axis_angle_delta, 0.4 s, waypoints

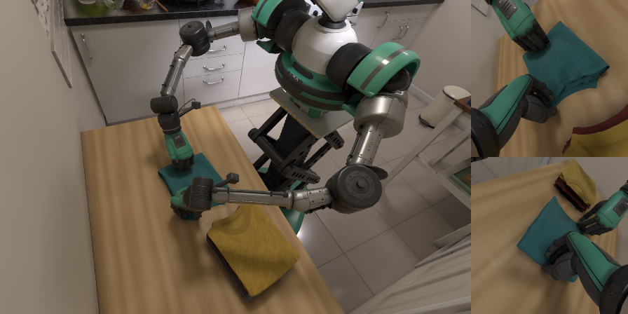R 478 -78 800, 0 -16 -99, -2 99 -16, 11, tips 15 34 124, 21 60 125, 4 60 125, -13 57 122, -27 58 109. L 539 117 801, 0 20 -98, -4 98 20, 12, tips 15 -33 124, 21 -59 125, 4 -60 125, -13 -61 122, -28 -64 109. Base. Camera 687 429 1485, -43 -49 -76, -83 55 11

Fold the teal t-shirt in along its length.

right position: 0.0 0.0 1.4; rotation: 0.86 0.45 -0.25 0.3; gripper: 1.6; thumb: 0.0 -0.3 0.1; index: 0.0 0.3 0.1; middle: 0.0 0.3 0.1; ring: 0.0 0.6 0.0; little: 0.0 0.7 0.0
left position: 0.0 0.2 1.1; rotation: 0.49 -0.29 0.82 0.3; gripper: 1.6; thumb: 0.0 0.0 0.0; index: 0.0 -0.4 0.1; middle: 0.1 -0.2 0.1; little: 0.0 0.0 0.0
base: 0.0 0.0 0.0
